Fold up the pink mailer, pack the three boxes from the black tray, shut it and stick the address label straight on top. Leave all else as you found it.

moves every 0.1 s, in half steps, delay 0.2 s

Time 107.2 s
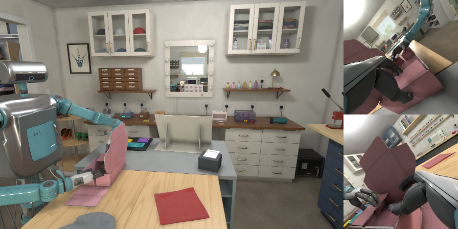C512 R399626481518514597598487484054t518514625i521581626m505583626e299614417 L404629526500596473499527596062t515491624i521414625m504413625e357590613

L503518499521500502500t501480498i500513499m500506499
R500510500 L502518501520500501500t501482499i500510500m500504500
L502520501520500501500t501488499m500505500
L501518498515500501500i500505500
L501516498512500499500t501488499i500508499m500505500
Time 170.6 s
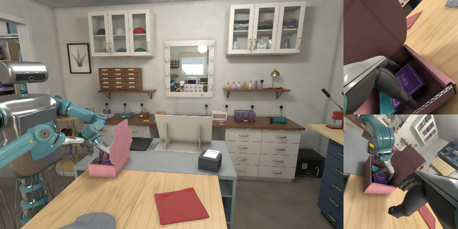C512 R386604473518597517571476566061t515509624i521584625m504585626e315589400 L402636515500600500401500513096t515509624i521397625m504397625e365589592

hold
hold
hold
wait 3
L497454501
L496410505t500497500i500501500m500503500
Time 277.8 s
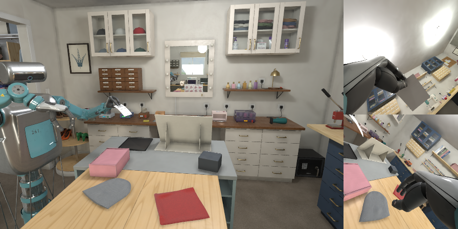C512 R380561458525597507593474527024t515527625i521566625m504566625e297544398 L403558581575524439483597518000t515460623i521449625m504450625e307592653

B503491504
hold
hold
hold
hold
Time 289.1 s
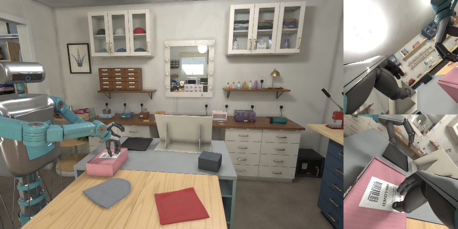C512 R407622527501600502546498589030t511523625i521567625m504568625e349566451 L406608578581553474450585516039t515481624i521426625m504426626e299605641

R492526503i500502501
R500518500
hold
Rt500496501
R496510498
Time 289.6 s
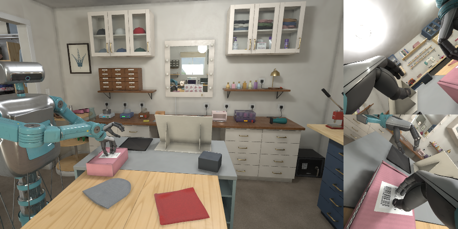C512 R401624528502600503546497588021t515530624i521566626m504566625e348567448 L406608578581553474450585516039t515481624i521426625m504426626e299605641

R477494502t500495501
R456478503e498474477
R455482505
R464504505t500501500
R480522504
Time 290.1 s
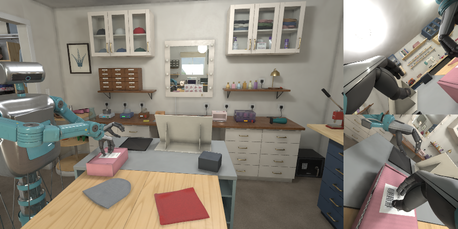C512 R396622529501600502546497589025t515526625i521566626m504566625e348564445 L406608578581553474450585516039t515481624i521426625m504426626e299605641

R495526502
R500516500
hold
R500512500
hold
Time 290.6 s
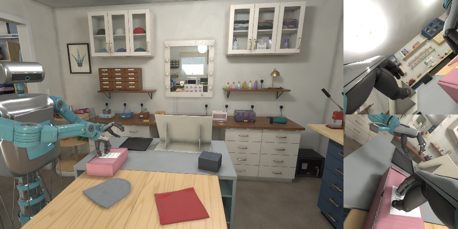C512 R391624530501600503546497589025t515527625i521566626m504566625e348565444 L406608578581553474450585516039t515481624i521426625m504426626e299605641

hold
R500472482500502500500t500496500i500505500m500505500
R501438462501504498500t500491499i500508500m500508500
R500428436504508497500t500492500
R498444414503510499500t500496500e467468422
R499454402503510499500e461472421
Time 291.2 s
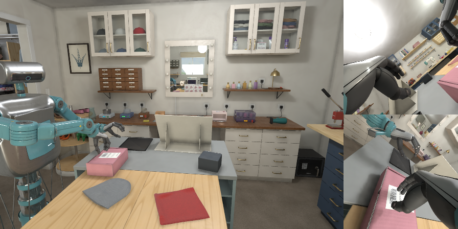C512 R391616524502600503548497588036t515521624i521572626m504572625e347561440 L406608578581553474450585516039t515481624i521426625m504426626e299605641

R500460400503510499500e454478422
R500460400503510499500e448484425
R500460400503510499500e448486434
R499460402503510499500e442488436
R498464408503510499500e448490448
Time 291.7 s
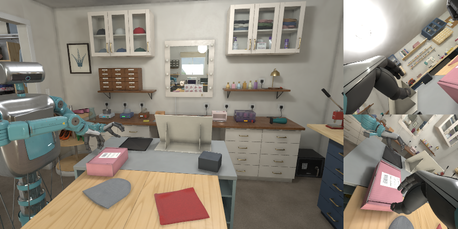C512 R391603498504600505557493582040t515519624i521574626m504574625e336555419 L406608578581553474450585516039t515481624i521426625m504426626e299605641

R500478442
R499494479500502500500
hold
R501500503
hold
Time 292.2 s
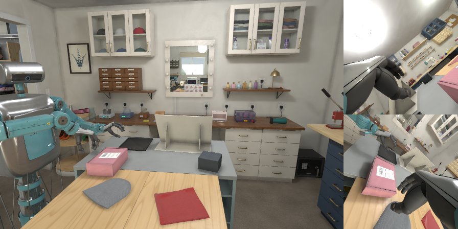C512 R391597483505600507561491579040t515519624i521574626m504574625e325553408 L406608578581553474450585516039t515481624i521426625m504426626e299605641

hold
hold
hold
hold
hold
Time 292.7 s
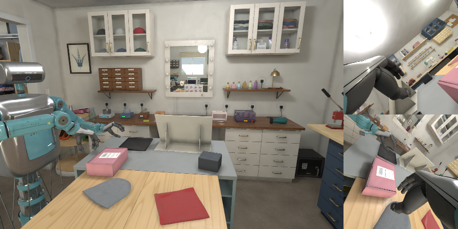C512 R391597483505600507561491579040t515519624i521574626m504574625e325553408 L406608578581553474450585516039t515481624i521426625m504426626e299605641

hold
hold
hold
hold
hold
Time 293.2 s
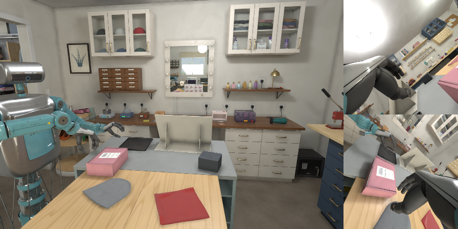C512 R391597483505600507561491579040t515519624i521574626m504574625e325553408 L406608578581553474450585516039t515481624i521426625m504426626e299605641

done
